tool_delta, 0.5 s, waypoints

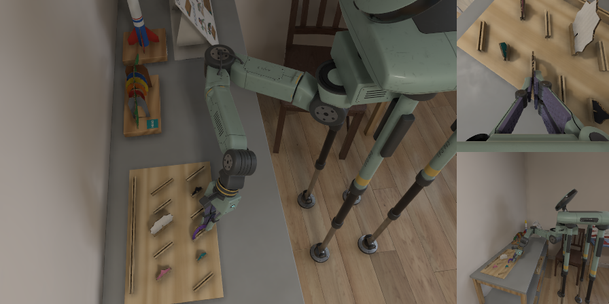R -84 1028 418, -38 86 -33, -65 0 76, 3. Base. Camera 1065, -2 84 55, 100 2 0

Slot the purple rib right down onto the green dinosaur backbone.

R520507454500500501498 B499500500
